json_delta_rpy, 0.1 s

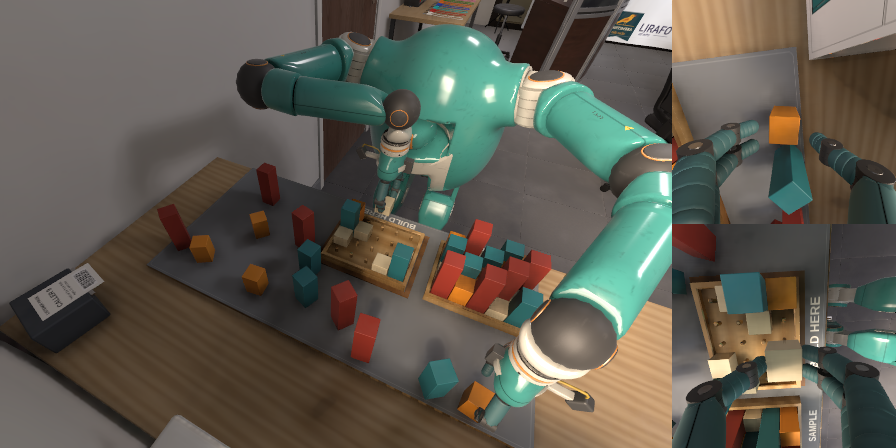R 348 -3 894, -2 0 -100, -100 -5 2, 33, tips 0 -25 145, 12 25 146, -12 25 146. L 652 309 858, -1 0 -100, 99 -11 -1, 55, tips 0 37 145, 12 -35 147, -12 -35 146. Base. Camera 900 151 1406, -61 -31 -73, -48 88 2

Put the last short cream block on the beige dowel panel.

{"right": {"position": {"x": 0.4, "y": 0.8, "z": -8.1}, "grip": 0.14}, "left": {"grip": 0.44}}
